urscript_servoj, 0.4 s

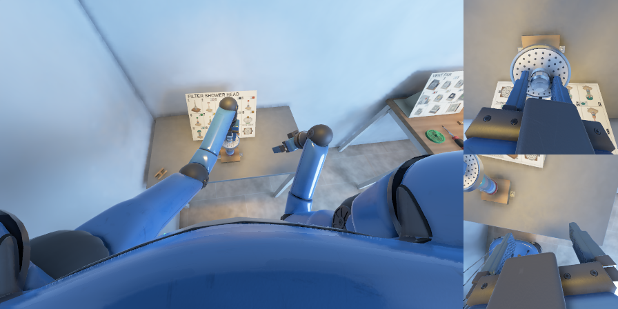R joints 22 1 129 18 -109 -33, 458 -299 275, 41 15 -90, 34 -94 0, 94. L joints -28 38 64 0 -102 -164, 582 -55 206, 0 0 -100, 22 98 0, 41. Torso joints 797. Base. Camera 95 -8 905, 48 -6 -88, -12 -99 0
servoj([0.3883, 0.0138, 2.2591, 0.3173, -1.9095, -0.5762]) # right
rq_move(0) # right
servoj([-0.4935, 0.6612, 1.1257, 0.0036, -1.7845, -2.8664]) # left
rq_move(145) # left
set_torso([0.797])
set_base([0.000, 0.000, 0.0000])

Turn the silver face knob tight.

servoj([-0.4947, 0.6582, 1.1300, 0.0024, -1.7848, -2.4369]) # left
